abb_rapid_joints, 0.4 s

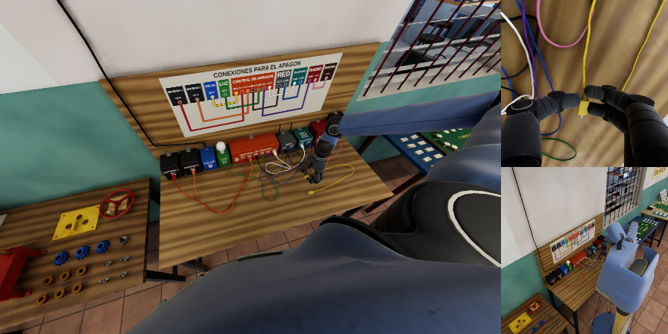R joints 82 77 -118 115 -56 -15 -71, 501 -524 53, 1 3 -100, -97 -26 -2, 6, tips 0 -17 157, 15 8 160, -15 15 160. Torso joints 873. Base. Head -20 54. Camera 123 -36 879, 55 -20 -81, -34 -94 -1
MoveAbsJ [82.4,76.8,-118.0,115.3,-56.5,-15.0,-71.0], vmax, fine, tool0;
g_MoveTo 6.5;
Set_thumb [0.0,-17.3,157.4];
Set_index [15.2,8.3,159.5];
Set_middle [-15.2,15.0,159.9];
Set_torso [873.3];
Set_base [0.0,0.0,0.0];
Set_head [-20.0,54.1];

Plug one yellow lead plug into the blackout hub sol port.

MoveAbsJ [86.9,70.2,-114.9,121.4,-63.8,-16.6,-34.0], vmax, fine, tool0;
g_MoveTo 0.0;
Set_thumb [0.0,-7.3,152.4];
Set_index [15.2,-0.6,155.4];
Set_middle [-15.2,6.7,155.5];
Set_base [-0.1,0.0,0.0];
